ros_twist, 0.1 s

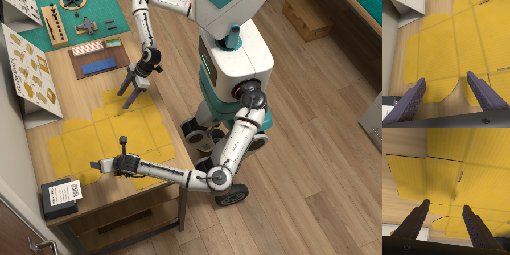R 480 -104 72, 56 9 -82, -10 99 4, 70. L 617 178 75, 37 -54 -76, -93 -13 -35, 86. Base. Camera 552 903 1424, -20 -49 -85, -95 30 5

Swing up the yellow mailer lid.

right_twist: {linear: {x: 0.059, y: -0.263, z: 0.009}, angular: {x: 0.04, y: 0.66, z: 0.00}}
right_gripper: {position: 0.069}
left_twist: {linear: {x: -0.108, y: 0.067, z: 0.007}, angular: {x: 0.72, y: -0.48, z: -0.73}}
left_gripper: {position: 0.081}
cmd_vel: {linear: {x: 0.000, y: 0.000}, angular: {z: 0.00}}
